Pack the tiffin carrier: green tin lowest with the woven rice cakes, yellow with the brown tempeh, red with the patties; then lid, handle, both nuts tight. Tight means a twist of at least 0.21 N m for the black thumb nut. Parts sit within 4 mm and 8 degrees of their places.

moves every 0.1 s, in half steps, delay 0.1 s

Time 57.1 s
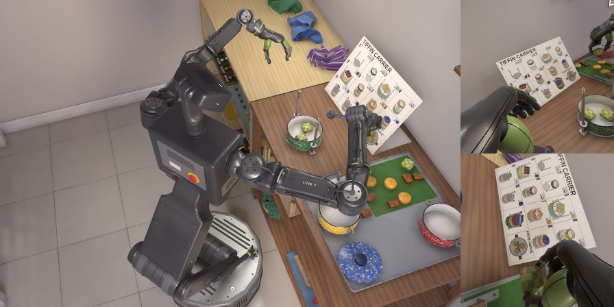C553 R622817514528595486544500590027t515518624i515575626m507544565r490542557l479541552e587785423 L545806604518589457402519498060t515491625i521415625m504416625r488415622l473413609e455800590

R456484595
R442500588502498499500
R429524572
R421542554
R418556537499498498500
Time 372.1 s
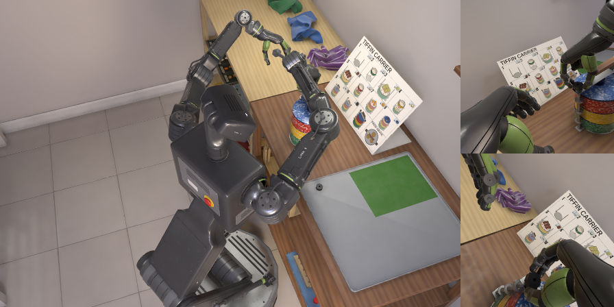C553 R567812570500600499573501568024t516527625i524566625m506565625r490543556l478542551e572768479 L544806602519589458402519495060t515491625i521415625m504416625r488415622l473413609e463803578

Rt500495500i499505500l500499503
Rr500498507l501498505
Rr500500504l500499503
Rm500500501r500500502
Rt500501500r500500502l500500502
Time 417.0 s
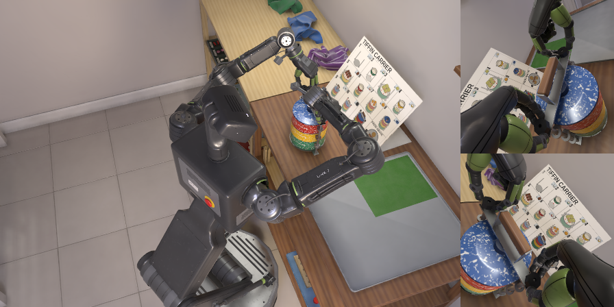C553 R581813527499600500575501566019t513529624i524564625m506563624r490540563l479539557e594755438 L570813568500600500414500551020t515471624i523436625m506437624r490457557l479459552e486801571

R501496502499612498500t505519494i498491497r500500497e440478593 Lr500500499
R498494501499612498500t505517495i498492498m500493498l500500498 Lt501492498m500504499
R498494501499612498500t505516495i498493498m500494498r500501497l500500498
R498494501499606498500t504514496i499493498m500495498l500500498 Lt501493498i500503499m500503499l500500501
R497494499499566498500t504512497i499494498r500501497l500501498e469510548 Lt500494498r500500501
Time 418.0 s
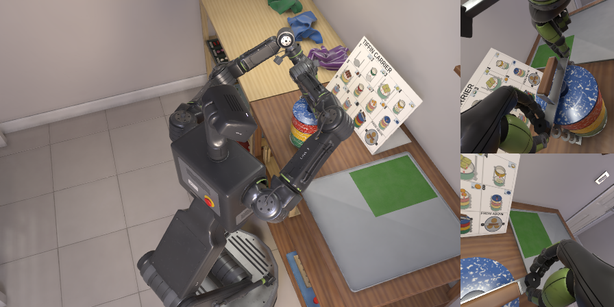C553 R581813528500600500587500452020t515529624i523565625m506564625r490542556l478541551e576752466 L570813568500600500414500551020t515471624i524435625m506437625r490458557l479459552e486801571

R497496499500500500500t500499500i500501500m500501500r501499501l500499501
R500498500500468500500t500497500i500503500m500503500 Lt500490498
R500498500501432502500t500497499 Lt500491498
R501498497501416502500
R500500496503412501500e540492435 Lt500492498m500504498
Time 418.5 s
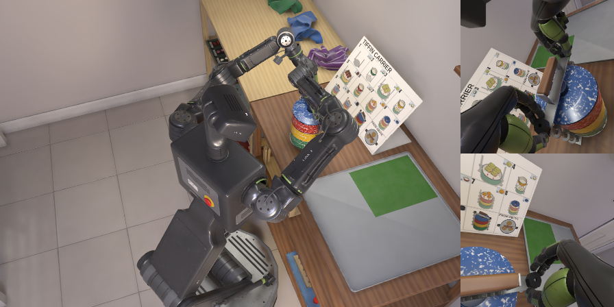C553 R581813528500600500598500481027t514527624i523568626m506568625r491541557l478541552e579751462 L570813568500600500414500551020t515471624i524435625m506437625r490457556l478459551e486801571

R500500496502410499500t500499500m500500499r500500501l501500501 Lt500493498i499504499
R498498496500410500500t500499501m500501500r500499504l501499504 Lm500504499
R499498498501412502500e546522430 Ll500500501
R499500498501412502500t501504501i500495500m500496501r499500508l500499506
R499500498501410502500t501503500i500498500m500499500 Lt501492498
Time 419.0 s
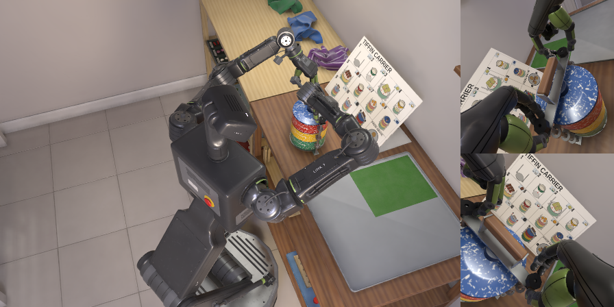C553 R581812528500600500580500560028t514525624i523568626m506569625r491540561l479539556e590752444 L570813568500600500414500551020t515471624i523435625m506437625r490457556l478459551e486801571

R501500497501424502500t501511497i500494498m500495498r499500502l500500501e532536447 Lm500504498l501500500
R501500497502492499500t500504499i500498499m500498499r500500501l500500501
R502498499500564500500t499510498i500496499m500495499r500500499l501500499
R498496501500600500500t500515496i499493499m500492498r500500497l501500498e455460574
R497498499499610498500t502516495i499493498m499491496
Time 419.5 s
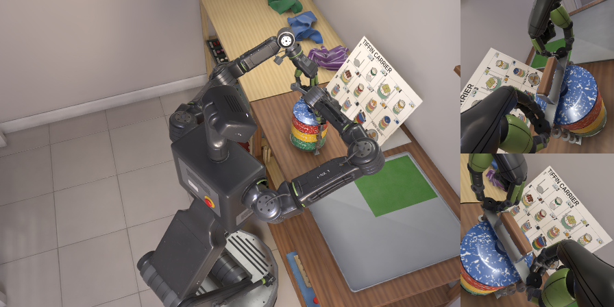C553 R581813528499600500574500567020t515530624i524563625m507566625r490540565l479539559e594755438 L570813568500600500414500551020t515471624i523435625m506437624r490457556l478459551e486801571

R497496499499612498500m499490496r500500497l501500497 Lt500491498i500505499
R498496496497612499500t502511497i499495499m499492497e443490590
R498496496497610499500t501504499i500498499m500497499r500501500l500500501 Lm500505499
R496494495497600499500t499499500i500501500m501501500r500500501 Lr500499499l500499499
R496496495500528500500t499497500i500503500m501503500
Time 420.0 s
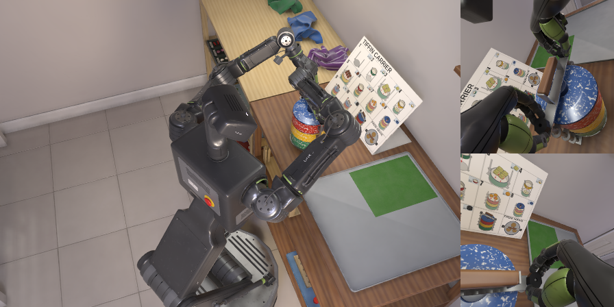C553 R581813528500600500593500463021t515530624i524564625m506567625r490541562l479539557e578752464 L570813568500600500414500551020t515471624i524435626m506437625r490457556l478458551e486801571

R498498496500444500500t499496500i500503500m500503500r500500501e519488463 Lt499493498i499503499m500504498
R500498496501400502500m500502500 Lt499495499m500503498r500501501l500501501
R500498496501390502500i500501500m500501500 Lt499496499m500503499r500501502l501501502
R501500497503388501500i500501500r500500501l500500501e556512413 Lt500495499i499504499
R500500500503390501500t500504501i500497501m500495500r500500503l500500502 Lt500493499i499505499m500504499
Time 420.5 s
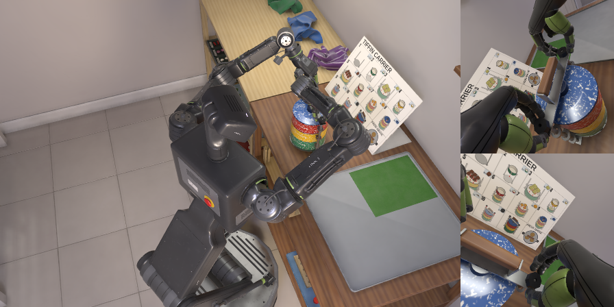C553 R581813528499600500595501531027t515526624i524567625m507570625r490540563l479539557e585751452 L570813568500600500414500551020t515471624i524435625m506437625r490458557l478459552e486801571

R499500498502392499500t500504500 Lt500492498
R499500498500400500500t500501500i500499500m500498500 Lt500493498r500500499l500500499
R502498499501466502500t501504498i499500499m500499499r500500499e514516477 Lt500494498i500503499
R500498500503548501500t501508497i499498498m499498498r500500497l501500498 Lt500495499m500503499r499500500l501500500
R496496502502594499500t501514497i499495499m499496498 Lr500500501l500500501
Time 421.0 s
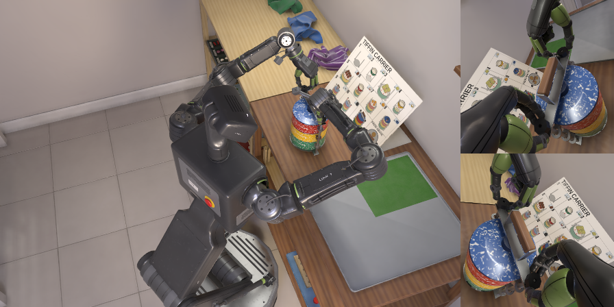C553 R581813528499600500559501581023t515527624i524565625m507566625r490540565l478539559e596758435 L570813568500600500414500551020t515472624i524436625m506438625r490458557l478459552e486801571

R496496502499608498500t502518495i499493498m499494498r500500497l501500497e447462584 Lt500492498i499503499
R498494501499612498500t504520493i499491497m500492497r500500497 Lm500503498
R498494501499612498500t504518494i499492497m500493497l500500498 Lr500500499
R498494501499612498500t502508498i499496499m500497499r500501500l501500500e445502589 Li499505499m500504498l501500499
R497494499499608498500t500498500i499500500m500501500r500500502l500500501 Lt500490498i499506499m500506499
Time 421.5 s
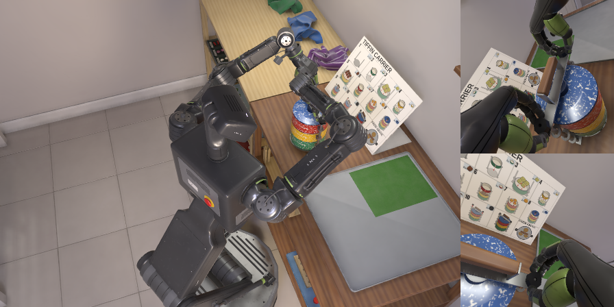C553 R581813528499600500600501495019t513531623i524565625m506565624r490540561l479539555e584751455 L570813568500600500414500551020t515471624i524435625m506437624r490458558l478459553e486801571

R497494499499546498500t500496500i500502500m500503500 Lt500489497m500506498r500499499l500499499
R497496499500460500500i500502500l500500501e513492475
R500496496501406502500 Lt500492498i499504499m500505498
R500498496501392502500 Lt500494499m500504499
R501500497501390502500t500499500m500499500e555512415
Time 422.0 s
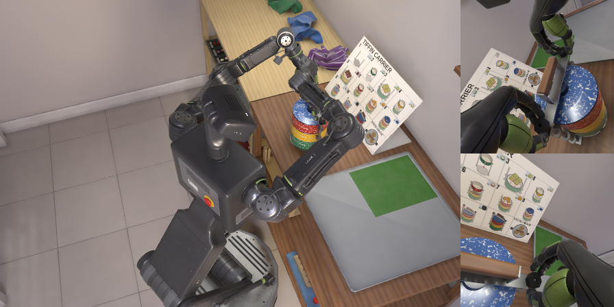C553 R581813528500600500600500507026t513527623i524567625m506568624r490540563l479539557e582750457 L570813568500600500414500551020t515470624i523435626m507437625r490457556l478458551e486801571

R499500498501390502500t502500501i500499500m500500501r500500503l500500503 Lt500495499
R499500498503392501500t502503501i500496500m500497501 Lt500495499i500502500m500503499r500501501l501501501
R499500498503394501500m500496501e546546426 Lt500496499m500502499r500501502
R501500497503450501500t501503500i500499500m500499500 Lt500497499r500501503l501501502
R499498498500534500500t500510497i499498499m500497498r500500498l500500498 Lt500498499i500502499m500501499r500501503l500501503
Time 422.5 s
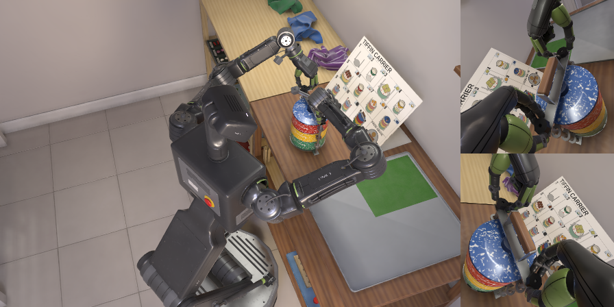C553 R581813528500600500551500586023t516527625i524564625m506565626r490540566l479539560e596757435 L570813568500600500414500551021t515471624i524435626m507437625r490458558l479459552e486801571

R498498501498590501500t500516495i499495498m500494497r500500497 Li500501499r500501503
R499496503500608500500t501516495i499494498l501500497e449462583 Lt500496499i500502499m500501500l500501502
R500496500499612498500t503518494i499493498m500491497r500500497l501501497 Lt500493499i499504499m500503499
R499494498499612498500t503519494i499493498m500491496r500500497 Lt501489498i499506499m499505499r499500498l501500499
R499494498499614498500t501509497i500496499m500495498r500500499l500500499e443498590 Li499507498m499506498l501499498
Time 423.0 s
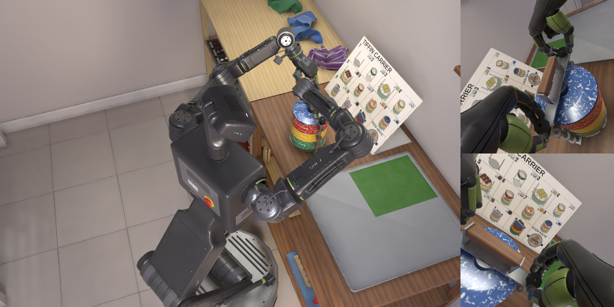C553 R581813528499600500598501521019t515531624i523564624m506565625r490540562l479540556e587751449 L570813568500600500414500551020t515471624i524435625m507437625r490459561l478460556e486801571

R499494498499614498500t499499500i500499500m499500500r500500502l500499502 Lr500500497
R497494497499564498500t499497500i500502500m500502500r500500502 Lt501492498i499505499m500504499r500499497l500499498
R497496497500474500500i499502500m500502500 Lt500494498i499503499m500503499
R500498496500412500500e536486441 Lt500495499m500502499
R502498495500392500500 Lt500497499i500503499r500500501
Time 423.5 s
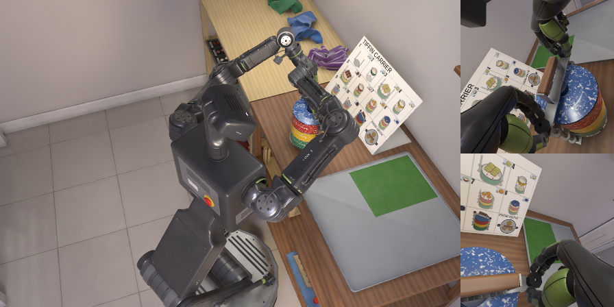C553 R581813528500600500600500492025t514527624i523566625m506568625r491540563l479539558e581750458 L570813568500600500414500551020t515471624i524434625m506437625r490458557l478459552e486801571

R501500497500390500500 Lt500496499i500504499l500500501
R499500498501390502500e556524413 Lt501494499i499505499m500504499
R499500498501390502500t501503500i501501501m500499500r500500503l500500502 Lt501492499r500499499l501500500
R499500498501392502500t501512497i500497499m500495498r499500501l500501500e549544422 Lt501491498i499506499l500500499
R501500497503434501500t502520494i500492498m500491497r499501498l500501498 Lt501493498i500505499r500499498
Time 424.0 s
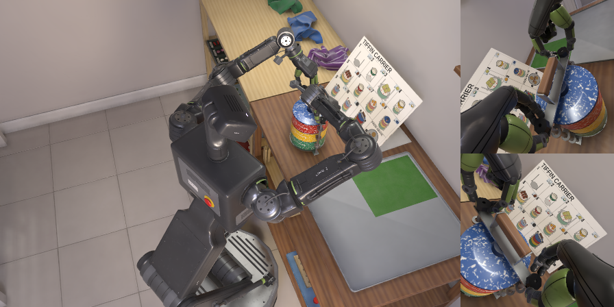C553 R580813528500600499567500575025t516527624i523567625m506568625r491540565l479539559e593754440 L570813568500600500414500551020t515471625i523435625m506437625r490458558l478459553e486801571

R503500497503516501500t501522493i499491497m500491497r500500497 Lt501495498i500503499
R500498500500580500500m500489496r500500497l501500498 Lt500497499i500502499m500501499r500501501
R498498501499606498500r500500497l501501498e450460580 Lr500501503l501501502
R497496499499610498500l501501498 Lt500495499i499503499m500502499r500501503
R498496496499610498500r500500497l500500498e441482591 Lt500491498i499506499m500504499r500500501l501500501
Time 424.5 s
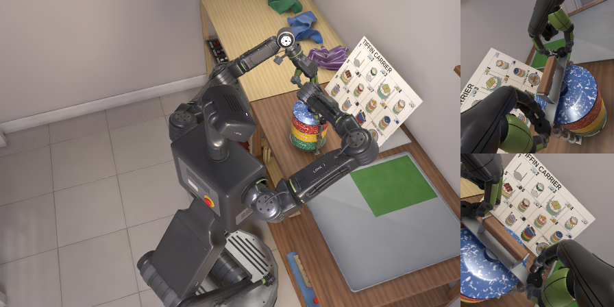C553 R581813528500600500590500543019t517531623i523563624m506567625r490540561l479541555e590753444 L570813568500600500414500551020t515471624i524434625m506437625r490458559l478460553e486801571

R498496496500610500500m499488496r500501497l500500498 Lt500490497i499507498m500505498r500499498l500499499
R497496497500610500500t499516495i499494499m499489496l500500498 Ll500499498
R496496495497594499500t499517495r500501498l500501498e457516568 Lt500491498r500499498
R496496495497550499500t499518494i499493498m500488496r500501498 Lr500500498l500499498
R498496496500514500500i499492498m500487496l500501499 Lt501490498
